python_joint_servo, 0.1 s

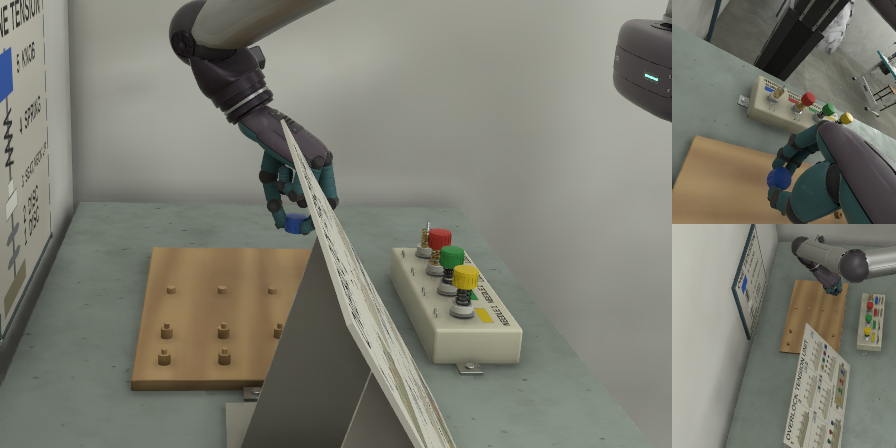R joints -24 87 -60 69 -119 -97 -23, 506 -46 72, 1 0 -100, -97 26 -1, 17, tips 15 30 124, 24 62 125, 6 61 125, -10 41 58, -21 40 52. Torso joints 841. Base. Camera 511 1062 423, -4 -95 -30, -100 3 5
arm.servo_j([-0.419, 1.525, -1.042, 1.205, -2.084, -1.685, -0.400])
arm.gripper.move(0.017)
arm.move_thumb(0.015, 0.030, 0.124)
arm.move_index(0.024, 0.062, 0.125)
arm.move_middle(0.006, 0.061, 0.125)
arm.move_ring(-0.010, 0.041, 0.058)
arm.move_little(-0.021, 0.040, 0.052)
torso.move(0.841)
base.move(0.000, 0.000, 0.000)

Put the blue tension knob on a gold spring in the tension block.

arm.servo_j([-0.521, 1.447, -1.062, 1.482, -2.121, -1.626, -0.543])
arm.gripper.move(0.002)
arm.move_thumb(0.016, 0.043, 0.119)
arm.move_index(0.023, 0.055, 0.123)
arm.move_middle(0.006, 0.056, 0.122)
arm.move_ring(-0.011, 0.042, 0.057)
